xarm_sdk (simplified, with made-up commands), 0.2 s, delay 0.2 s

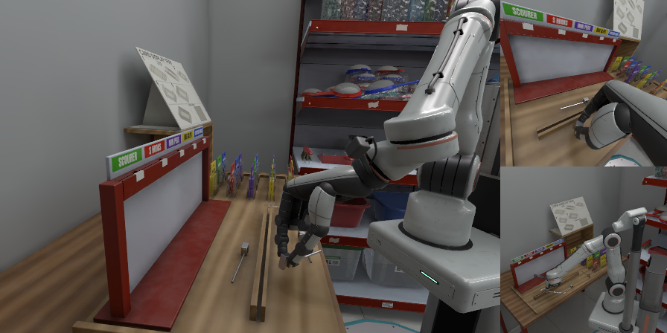R 537 95 84, 33 8 -94, 30 -95 3, 0, tips 21 51 176, 23 80 178, 9 64 90, -14 59 80, -31 59 73. Base. Camera 747 511 356, -28 -93 -24, -96 28 4
arm.set_servo_cartesian([536.9, 95.4, 84.0, 178.4, -19.5, 17.9])
arm.set_gripper_position(2)
arm.move_thumb(21.4, 50.5, 176.1)
arm.move_index(22.9, 80.4, 178.0)
arm.move_middle(9.1, 63.8, 89.9)
arm.move_ring(-14.4, 59.4, 79.9)
arm.move_little(-31.2, 59.5, 72.6)
base.move(0.0, 0.0, 0.0)

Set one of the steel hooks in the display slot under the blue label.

arm.set_servo_cartesian([558.8, 16.8, 153.5, 178.3, -15.7, 0.0])
arm.set_gripper_position(0)
arm.move_thumb(22.5, 62.0, 172.9)
arm.move_index(24.7, 69.1, 174.3)
arm.move_middle(9.1, 64.3, 89.2)
arm.move_ring(-14.8, 60.5, 79.8)
arm.move_little(-30.8, 59.7, 72.3)
